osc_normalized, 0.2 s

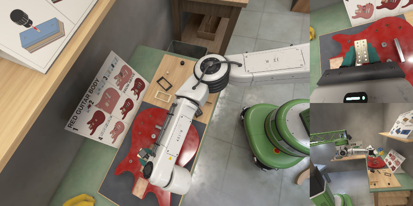R 965 121 1004, 57 -37 -74, -54 -84 1, 37. Base. Camera 804 160 1678, 13 -37 -92, -98 8 -18

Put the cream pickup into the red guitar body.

[0.072, 0.239, -0.094, 0.012, -0.004, 0.048, 1.00, 0.000, 0.000, 0.000]
